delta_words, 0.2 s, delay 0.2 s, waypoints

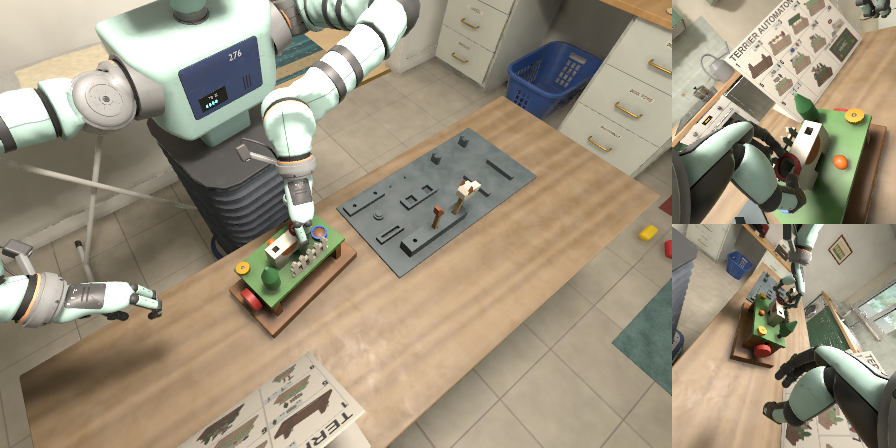R -311 510 172, 0 100 0, 98 0 20, 29, tips 12 18 104, 20 60 105, 5 60 105. L -79 538 337, -13 99 5, -36 -10 93, 16, tips 14 -19 91, 14 -57 92, 5 -38 53. Base. Camera 699, -1 84 54, 100 1 0

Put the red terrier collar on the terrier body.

R right 0 tipaway 0t500500500i500500500m500500500 L down 4 tipnear 1 close 14t500496498i501506498m500500500 B500500500
